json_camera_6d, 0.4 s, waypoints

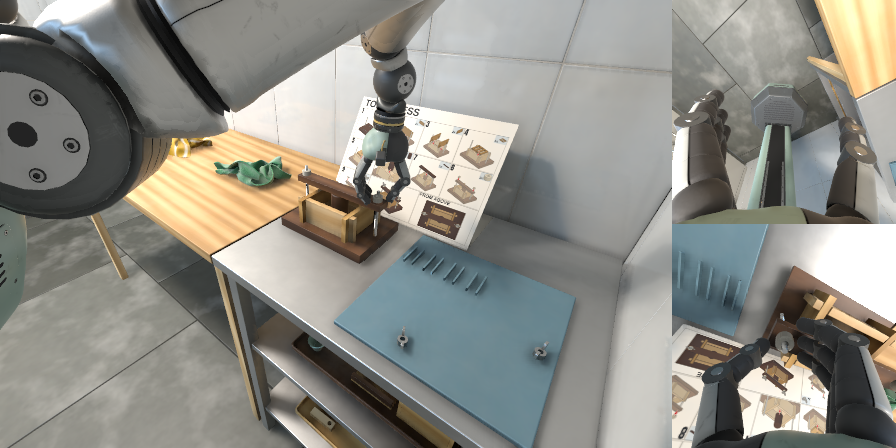R 94 -66 722, -5 83 56, -99 -13 10, 32, tips 0 -26 145, 23 23 146, 0 23 147, -23 23 146. L -499 -79 648, -1 83 55, 97 -12 19, 126, tips 0 76 145, 23 -74 147, 0 -74 147, -23 -74 147. Base. Camera 483, 0 -83 -55
{"right": {"position": [0.094, -0.066, 0.722], "rotation": [-0.155, 0.547, -0.823, -0.987, -0.126, 0.102], "gripper": 0.032, "thumb": [0.000, -0.026, 0.145], "index": [0.023, 0.023, 0.146], "middle": [0.000, 0.023, 0.147], "ring": [-0.023, 0.023, 0.146]}, "left": {"position": [-0.499, -0.079, 0.648], "rotation": [-0.222, -0.539, 0.813, 0.975, -0.118, 0.189], "gripper": 0.126, "thumb": [0.000, 0.076, 0.145], "index": [0.023, -0.074, 0.147], "middle": [0.000, -0.074, 0.147], "ring": [-0.023, -0.074, 0.147]}, "base": [0.000, 0.000, 0.000]}

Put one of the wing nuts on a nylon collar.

{"right": {"position": [0.095, -0.076, 0.704], "rotation": [-0.155, 0.550, -0.820, -0.987, -0.116, 0.109], "gripper": 0.031, "thumb": [0.000, -0.025, 0.145], "index": [0.023, 0.023, 0.147], "middle": [0.000, 0.024, 0.146], "ring": [-0.023, 0.023, 0.147]}, "left": {"position": [-0.500, -0.079, 0.648], "rotation": [-0.222, -0.539, 0.812, 0.975, -0.119, 0.188], "gripper": 0.126, "thumb": [0.000, 0.076, 0.145], "index": [0.023, -0.074, 0.147], "middle": [0.000, -0.074, 0.147], "ring": [-0.023, -0.074, 0.147]}, "base": [0.000, 0.000, 0.000]}
